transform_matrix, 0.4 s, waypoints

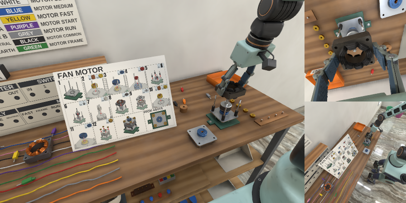R 407 -192 164, 26 0 -97, -1 100 0, 79. Base. Camera 16 244 489, 77 -24 -59, -33 -94 -6
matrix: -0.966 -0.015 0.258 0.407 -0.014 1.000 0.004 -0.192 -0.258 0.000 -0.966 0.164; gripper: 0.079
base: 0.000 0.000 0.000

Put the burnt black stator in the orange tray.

matrix: -0.966 -0.015 0.260 0.433 -0.014 1.000 0.004 -0.218 -0.260 0.000 -0.966 0.196; gripper: 0.069
